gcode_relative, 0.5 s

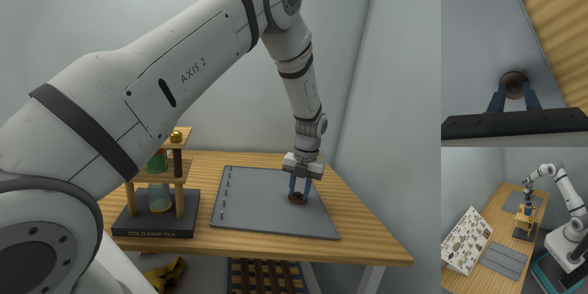R 676 -9 30, 0 0 -100, 19 -98 0, 31. Base. Camera 67 -223 414, 69 62 -37, 67 -74 2

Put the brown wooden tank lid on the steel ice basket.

G91 G1 X-0.8 Y0.4 Z5.2 A0.0 B0.0 C0.0 S0.0
